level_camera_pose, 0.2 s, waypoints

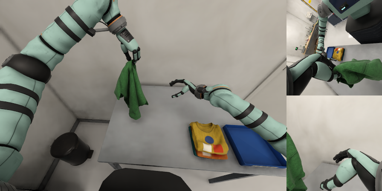R 150 382 399, -82 56 10, 3 -14 99, 68, tips 13 -1 104, 17 80 105, 4 79 105. L -45 221 396, 1 97 26, -84 -14 53, 0, tips 16 -33 105, 16 -47 105, 3 -38 105. Base. Camera 672, 0 73 68, 100 0 0
R538595350418556510503486599068t500500500i500500500m500500500 L489555349501597526416486553000t500500500i500500500m500500500 B500500500

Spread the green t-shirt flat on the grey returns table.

R538595350418556510503486599067 L488556347501595532423481560000t499482492i501511496m501505498
